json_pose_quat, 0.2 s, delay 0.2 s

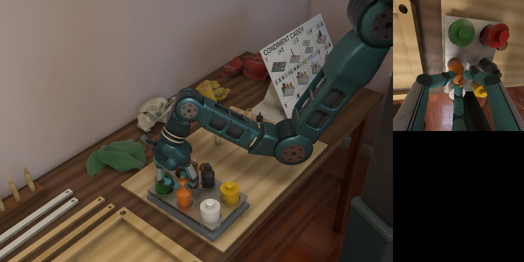R 256 378 131, 6 -17 -98, 1 -98 17, 18, tips 0 -16 151, 16 9 152, -15 9 152. Base. Camera -532 614 887, 76 -28 -59, -37 -93 -5
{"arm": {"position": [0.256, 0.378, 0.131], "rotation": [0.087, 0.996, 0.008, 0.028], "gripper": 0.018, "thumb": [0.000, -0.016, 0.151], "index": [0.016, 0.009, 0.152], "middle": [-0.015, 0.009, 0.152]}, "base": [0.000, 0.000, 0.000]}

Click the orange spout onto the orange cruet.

{"arm": {"position": [0.256, 0.378, 0.130], "gripper": 0.025, "thumb": [0.000, -0.020, 0.151], "index": [0.019, 0.011, 0.152], "middle": [-0.018, 0.010, 0.152]}}
